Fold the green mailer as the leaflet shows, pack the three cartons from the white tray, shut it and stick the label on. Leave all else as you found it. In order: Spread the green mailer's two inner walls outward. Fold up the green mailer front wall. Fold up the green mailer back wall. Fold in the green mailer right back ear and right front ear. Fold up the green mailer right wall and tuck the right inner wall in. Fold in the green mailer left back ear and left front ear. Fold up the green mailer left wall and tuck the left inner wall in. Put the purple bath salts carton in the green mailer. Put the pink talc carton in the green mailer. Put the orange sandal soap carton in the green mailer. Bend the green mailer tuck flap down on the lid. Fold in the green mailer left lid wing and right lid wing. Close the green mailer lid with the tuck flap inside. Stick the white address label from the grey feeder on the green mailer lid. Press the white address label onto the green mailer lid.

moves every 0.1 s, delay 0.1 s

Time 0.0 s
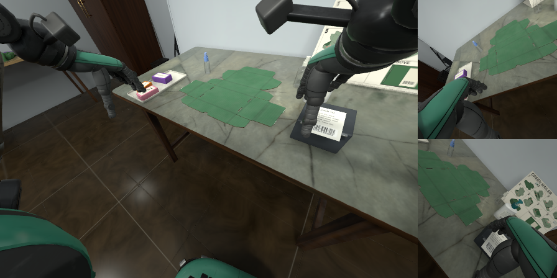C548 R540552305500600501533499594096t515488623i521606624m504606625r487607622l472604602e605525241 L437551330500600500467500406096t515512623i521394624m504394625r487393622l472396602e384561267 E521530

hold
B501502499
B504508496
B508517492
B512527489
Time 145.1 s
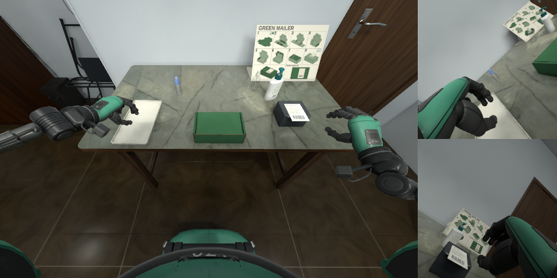C553 R599591331500556583500417556028t515525625i521568625m504569625r488569621l472571609e627525225 L425598345514590540471543414026t515474624i524432626m506433625r490460566l479461559e372547233 E500545

R499547523509500500500
R499534526505500500500
R499521529
R500511528
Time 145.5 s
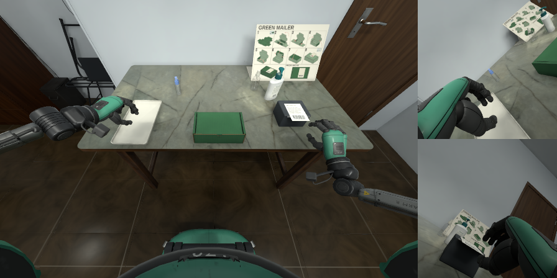C553 R598610340499545589500411545028t515525625i521568625m504569625r488569621l472571609e625552233 L425598345513591540471542414026t515474624i524432626m506433625r490460566l479461559e372547232 E500545

R500506525
R501502524
R500500523
R500499523
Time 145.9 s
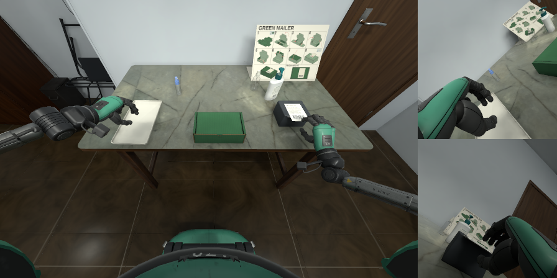C553 R598613352499545589500411545028t515525625i521568625m504569625r488569621l472571609e622560238 L425598345514591540471542414026t515474624i524432626m506433625r490460566l479461559e372547232 E500545

R499500521
R500500513
hold
hold
